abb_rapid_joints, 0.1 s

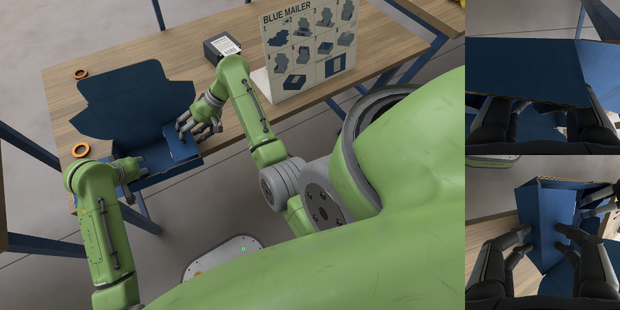R joints 7 -25 84 45 83 -129 -37, 485 -98 873, 5 58 -81, 7 81 58, 37, tips 18 -25 146, 18 28 147, -18 29 148, -18 -25 147. L joints -10 -39 65 83 36 -97 -57, 488 98 825, 45 -19 -87, 16 98 -14, 0, tips 16 9 145, 18 -6 141, -18 -5 141, -18 6 142. Torso joints 656. Base. Camera 82 -31 1483, 40 -22 -89, -48 -88 0
T_ROB_R: MoveAbsJ [6.7,-24.5,84.3,44.5,83.1,-128.9,-36.5], vmax, fine, tool0;
T_ROB_R: g_MoveTo 37.1;
T_ROB_R: Set_thumb [18.4,-25.2,146.4];
T_ROB_R: Set_index [18.4,27.9,146.7];
T_ROB_R: Set_middle [-18.4,29.0,147.9];
T_ROB_R: Set_ring [-18.4,-25.0,146.8];
T_ROB_L: MoveAbsJ [-9.6,-39.0,65.4,82.7,36.2,-96.9,-57.5], vmax, fine, tool0;
T_ROB_L: g_MoveTo 0.0;
T_ROB_L: Set_thumb [15.8,8.7,144.8];
T_ROB_L: Set_index [18.4,-5.6,141.1];
T_ROB_L: Set_middle [-18.4,-4.7,141.5];
T_ROB_L: Set_ring [-18.4,6.1,142.4];
Set_torso [656.0];
Set_base [0.0,0.0,0.0];

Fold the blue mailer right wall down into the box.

T_ROB_R: MoveAbsJ [5.6,-25.0,82.7,45.7,79.5,-127.5,-37.3], vmax, fine, tool0;
T_ROB_R: g_MoveTo 24.1;
T_ROB_R: Set_thumb [18.4,-25.3,146.4];
T_ROB_R: Set_index [18.4,23.2,146.5];
T_ROB_R: Set_middle [-18.4,20.2,147.1];
T_ROB_R: Set_ring [-18.4,-24.9,146.8];
T_ROB_L: MoveAbsJ [-9.6,-38.5,64.2,81.9,36.1,-95.4,-58.1], vmax, fine, tool0;
T_ROB_L: Set_thumb [17.5,0.6,141.9];
T_ROB_L: Set_index [18.4,7.4,134.7];
T_ROB_L: Set_middle [-18.4,7.0,135.3];
T_ROB_L: Set_ring [-18.4,-5.9,136.4];
Set_torso [654.4];
Set_base [-0.1,-0.1,0.0];
